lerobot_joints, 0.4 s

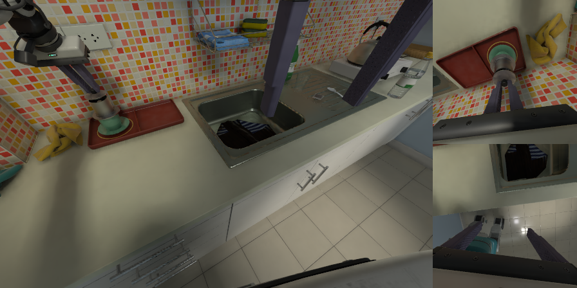R joints 154 43 -112 107 -40 102 -120, 318 -194 315, 0 0 -100, 0 -100 0, 128. L joints 107 21 -107 33 -79 74 -166, 738 302 181, 42 2 -91, -5 100 0, 17. Torso joints 361. Base. Head -12 46. Camera 149 -16 431, 68 -14 -72, -20 -98 0
{"right_j1.pos": 154.0, "right_j2.pos": 43.1, "right_j3.pos": -111.6, "right_j4.pos": 106.7, "right_j5.pos": -40.3, "right_j6.pos": 101.8, "right_j7.pos": -120.1, "right_grip.pos": 100, "left_j1.pos": 107.3, "left_j2.pos": 21.1, "left_j3.pos": -106.7, "left_j4.pos": 33.2, "left_j5.pos": -78.6, "left_j6.pos": 73.6, "left_j7.pos": -165.6, "left_grip.pos": 13, "t1.pos": 360.8, "forward.pos": 0.0, "left.pos": 0.0, "turn_left.pos": 0.0, "pan.pos": -11.6, "tilt.pos": 45.8}

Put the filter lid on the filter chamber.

{"right_j1.pos": 154.0, "right_j2.pos": 43.1, "right_j3.pos": -111.6, "right_j4.pos": 106.7, "right_j5.pos": -40.3, "right_j6.pos": 101.8, "right_j7.pos": -120.1, "right_grip.pos": 100, "left_j1.pos": 106.9, "left_j2.pos": 21.7, "left_j3.pos": -106.8, "left_j4.pos": 34.6, "left_j5.pos": -78.9, "left_j6.pos": 72.8, "left_j7.pos": -164.8, "left_grip.pos": 11, "t1.pos": 360.8, "forward.pos": 0.0, "left.pos": 0.0, "turn_left.pos": 0.0, "pan.pos": -11.7, "tilt.pos": 45.7}
